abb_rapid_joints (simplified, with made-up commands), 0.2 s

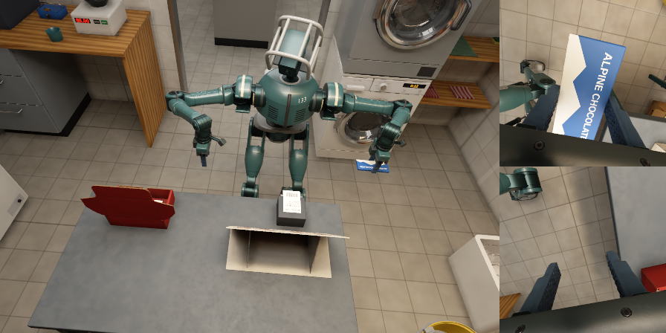R joints 83 76 -65 116 -83 107 -48, 374 -351 162, 0 0 -100, 100 -1 0, 60. L joints 81 88 -63 119 -81 106 -59, 333 403 167, 0 1 -100, 100 -1 0, 57. Torso joints 290. Base. Camera 1269 -130 1194, -64 -2 -76, -8 100 4
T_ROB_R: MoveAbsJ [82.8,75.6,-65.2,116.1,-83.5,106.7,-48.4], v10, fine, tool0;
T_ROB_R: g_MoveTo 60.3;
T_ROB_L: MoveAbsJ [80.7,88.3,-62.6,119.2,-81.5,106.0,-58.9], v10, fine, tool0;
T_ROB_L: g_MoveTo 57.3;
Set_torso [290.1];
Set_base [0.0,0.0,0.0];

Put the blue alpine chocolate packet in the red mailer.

T_ROB_L: MoveAbsJ [80.8,88.3,-62.6,119.1,-81.5,106.1,-58.9], v20, fine, tool0;
T_ROB_L: g_MoveTo 44.3;
Set_base [0.7,-4.8,0.6];
